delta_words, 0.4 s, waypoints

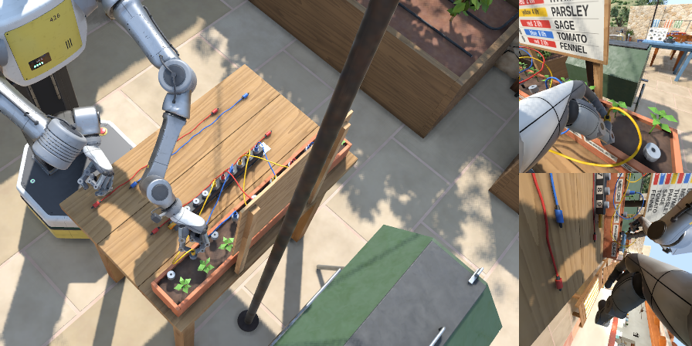R -361 1594 744, -39 57 -72, 88 0 -48, 14, tips 16 29 123, 18 72 124, 7 47 80, -11 43 71. L -27 1579 551, 2 81 -58, -100 1 -2, 0, tips 18 -40 122, 19 -63 123, 7 -49 68, -11 -47 60. Base. Camera 1708, 10 88 47, 99 -11 0

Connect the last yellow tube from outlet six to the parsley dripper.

R right 0t500500500i500500500m500500500r500500499 L down 5 away 1 tipaway 0t505472485i505524485m500500500r500500500
